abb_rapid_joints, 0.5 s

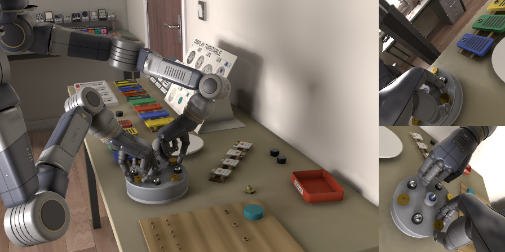R joints 38 25 -94 119 -7 -98 60, 373 -38 65, 0 0 -100, 100 -1 0, 16, tips 15 30 124, 24 62 125, 6 61 124, -10 43 56, -22 42 51. L joints -1 75 -90 38 101 -109 -145, 475 46 65, 0 -1 -100, 99 -12 0, 16, tips 15 -31 124, 24 -63 125, 6 -61 125, -11 -43 56, -22 -42 51. Torso joints 587. Base. Camera 344 -1062 596, 15 92 -36, 99 -17 -2
T_ROB_R: MoveAbsJ [37.7,25.5,-94.4,118.5,-6.8,-97.6,60.4], vmax, fine, tool0;
T_ROB_R: g_MoveTo 16.3;
T_ROB_R: Set_thumb [15.3,30.2,123.7];
T_ROB_R: Set_index [24.2,61.9,125.1];
T_ROB_R: Set_middle [6.0,61.0,124.5];
T_ROB_R: Set_ring [-10.4,43.1,55.7];
T_ROB_R: Set_little [-22.1,42.2,51.1];
T_ROB_L: MoveAbsJ [-1.1,75.1,-89.7,38.3,101.2,-109.2,-145.3], vmax, fine, tool0;
T_ROB_L: g_MoveTo 16.2;
T_ROB_L: Set_thumb [15.2,-31.1,123.8];
T_ROB_L: Set_index [23.6,-63.4,125.0];
T_ROB_L: Set_middle [6.3,-61.4,124.6];
T_ROB_L: Set_ring [-10.5,-42.8,55.7];
T_ROB_L: Set_little [-22.0,-41.6,50.9];
Set_torso [586.8];
Set_base [0.0,0.0,0.0];

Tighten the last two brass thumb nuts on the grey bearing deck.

T_ROB_R: MoveAbsJ [54.3,42.6,-102.8,119.5,26.8,-70.0,26.2], vmax, fine, tool0;
T_ROB_R: g_MoveTo 24.5;
T_ROB_R: Set_thumb [15.1,27.1,123.9];
T_ROB_R: Set_index [24.2,66.1,125.6];
T_ROB_R: Set_middle [6.0,66.0,124.7];
T_ROB_R: Set_ring [-10.7,43.5,55.5];
T_ROB_R: Set_little [-21.7,42.1,51.0];
T_ROB_L: MoveAbsJ [13.1,70.6,-84.0,50.5,105.9,-95.1,-109.9], vmax, fine, tool0;
T_ROB_L: g_MoveTo 24.5;
T_ROB_L: Set_thumb [15.6,-27.0,123.9];
T_ROB_L: Set_index [23.9,-67.2,124.8];
T_ROB_L: Set_middle [6.3,-65.0,124.6];
T_ROB_L: Set_ring [-10.3,-42.8,55.6];
T_ROB_L: Set_little [-21.6,-41.6,50.9];
Set_torso [587.6];
Set_base [0.0,-0.1,0.0];
